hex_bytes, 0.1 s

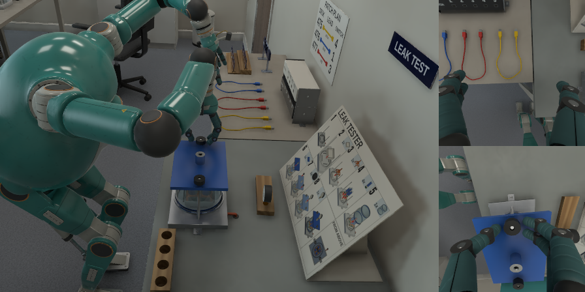R -21 603 884, 0 100 -1, 100 0 -2, 36, tips 0 -27 146, 12 26 147, -12 26 147. L 36 555 1243, 39 92 -3, -6 -1 -100, 126, tips 0 84 140, 12 -83 142, -12 -82 141. Base. Camera 775, 3 58 81, 100 -6 0

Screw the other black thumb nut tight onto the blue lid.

7FE8047F87EE7FC521B6E800800800800800800800800800800800800800800800000800800800800800800800800800800800800
